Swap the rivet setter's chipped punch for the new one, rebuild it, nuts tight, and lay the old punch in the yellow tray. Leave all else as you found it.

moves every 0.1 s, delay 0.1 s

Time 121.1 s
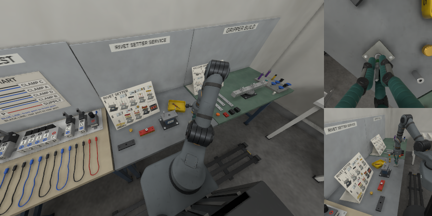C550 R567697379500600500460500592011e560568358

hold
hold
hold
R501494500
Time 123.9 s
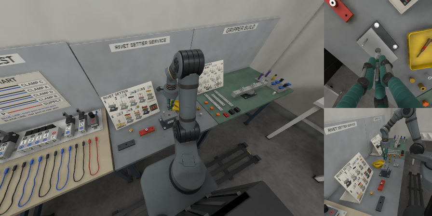C550 R514662384500600499460501592011e521550338

R500518500
R501509499
hold
R500500500
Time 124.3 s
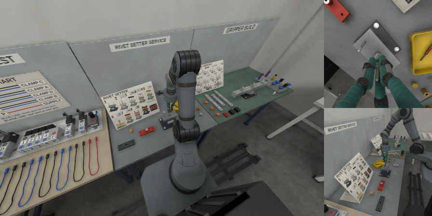C550 R514669384500600500460500591011e520552343

hold
hold
R500503500
R501507500
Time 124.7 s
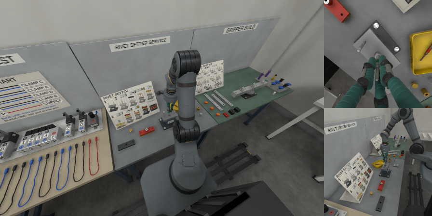C550 R514669384500600500460500592011e520552343

R501509500
R500508500
R500509500
R500512500
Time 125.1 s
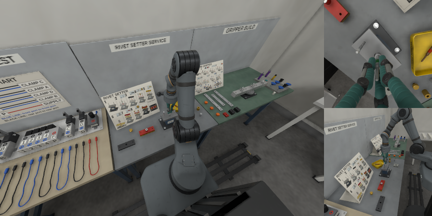C550 R514671384500600500460500592011e520553346

hold
hold
R500507501
R500502500
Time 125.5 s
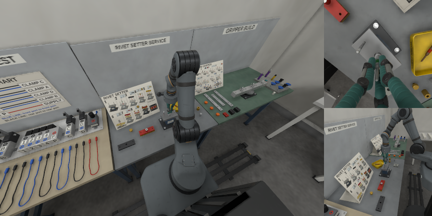C550 R514671384500600501460499591011e520553346

R500499500
R500497499
R500499499
R500502500
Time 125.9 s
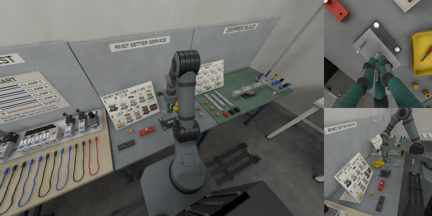C550 R514670383500600500460500592011e520553345

R500505501
R500505501
R500506500
R500506500
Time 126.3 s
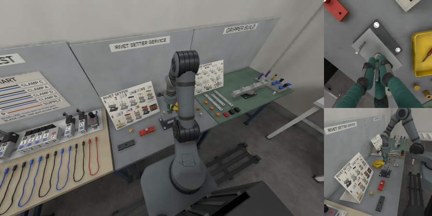C550 R514673383500600499460501591011e520553346

R500504500
hold
hold
R500501500500500500516
hold
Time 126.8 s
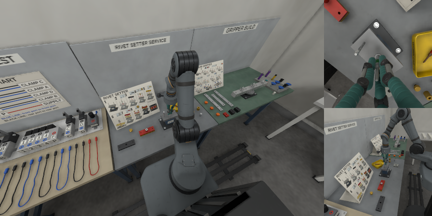C550 R514674383500600500460500592011e520554347

hold
hold
hold
hold
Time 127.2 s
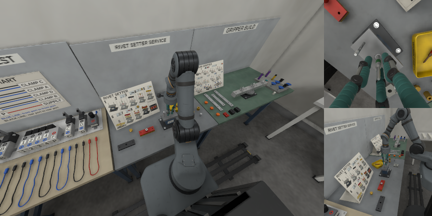C550 R514674383500600500460501592027e520554347

R500496500
R500490500
R500481500
R500473500
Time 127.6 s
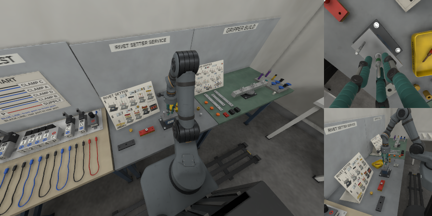C550 R514672383500600500460500592027e520553345

R500469500
R500468500
R493474495500500500540
R480487487500500500540
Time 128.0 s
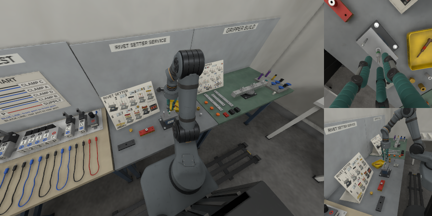C550 R514661383500600500460500591027e522549337

R468501479499500500540
R460511474499500500540e482498493
R458517473500500500538e479499495
R459518472500500500500e475501496
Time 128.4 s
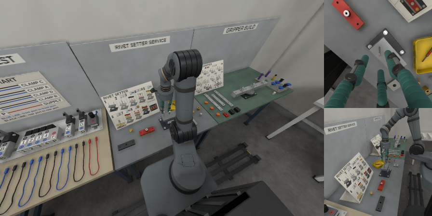C550 R502658375500600500460500592047e516547331

R458518471
R458517471
R458517472
R458518472
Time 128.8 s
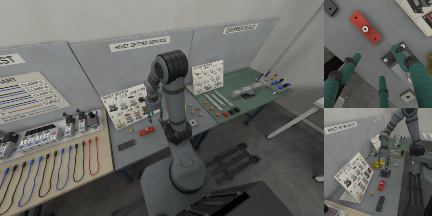C550 R483666363501600500460500592076e504548329

R458518472
R459517471
R458517472
R458518472
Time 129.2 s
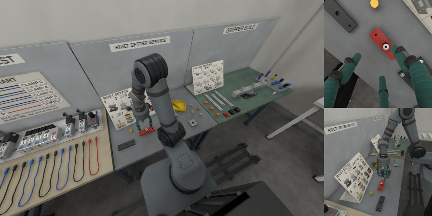C550 R465674350501600500460500592076e487550328

R458518472
R458517472
R459517472
R460517472
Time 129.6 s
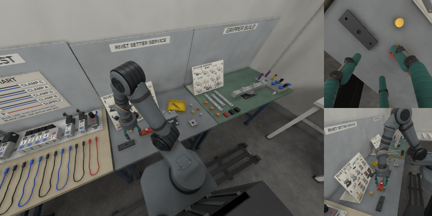C550 R448681340501600500460500592076e468555324

R468519477499500501500
R480521487
R491517495
hold
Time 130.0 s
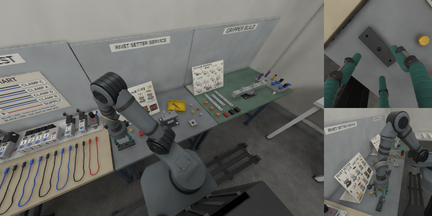C550 R433691329501600500460501592076e453562320

hold
hold
hold
R500510500
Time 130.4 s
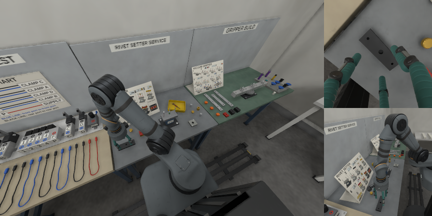C550 R431692329500600500460500592076e452564320

R500519500
R500523500
R500523500
R500519500
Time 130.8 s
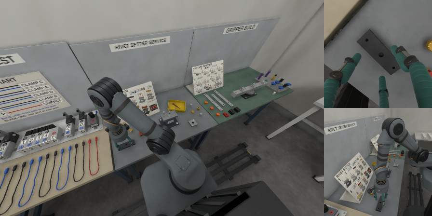C550 R432699328500600499460501592076e447569322

R500514501
R500507500
hold
hold
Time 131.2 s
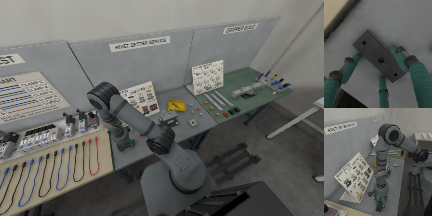C550 R432706329500600499460501592076e444574323

R500500500501500500474
hold
R500500500500500500500
hold
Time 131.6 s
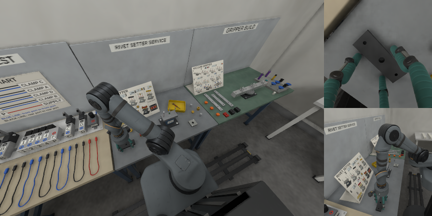C550 R432706328500600500460500592072e443574323

hold
R500500500
hold
hold
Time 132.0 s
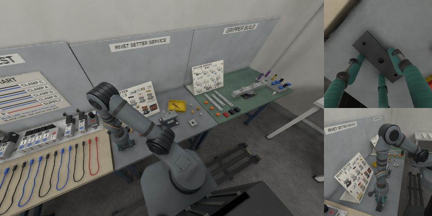C550 R432706329500600500460500592061e443574323

hold
hold
R500491500
R500481500
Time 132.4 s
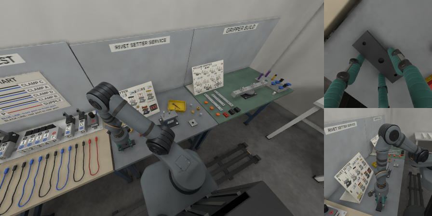C550 R432706329500600500460500592060e443574323

R500471500
R502464500
R505458503
R510457507
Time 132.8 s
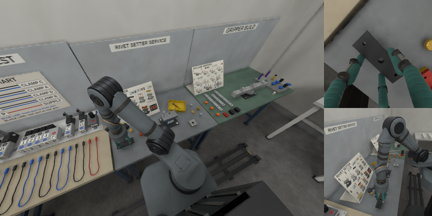C550 R432694329500600500460500592060e451565320

R522462514
R533468521
R539473525
R541477527
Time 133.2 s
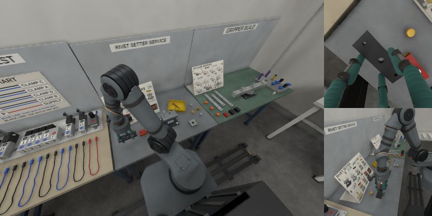C550 R441678334500600500460500592060e468553319

R542480527
R541480527e542492507
R542479527
R542479527
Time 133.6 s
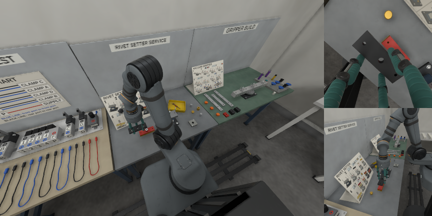C550 R459668346500600500460500592060e488548322

R541479527
R541479527
R542479527
R542479527
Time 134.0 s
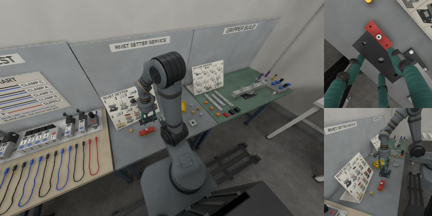C550 R477659357500600499460501592060e504546322

R542479527
R541479527
R541479527
R541482527
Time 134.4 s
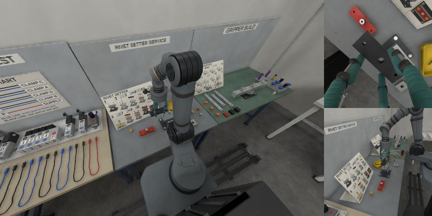C550 R496650369499600499460501592060e515545323

R539496525
R535512522
R521522515
R508523506
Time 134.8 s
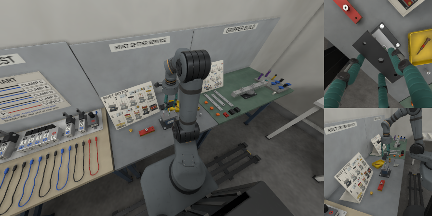C550 R513649380499600499460501592060e523547329

R501514500
hold
hold
hold
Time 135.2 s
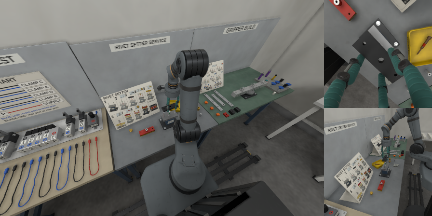C550 R515656381500600499460501592060e523548334

R499506500
R499512501
R499513500
R500511499
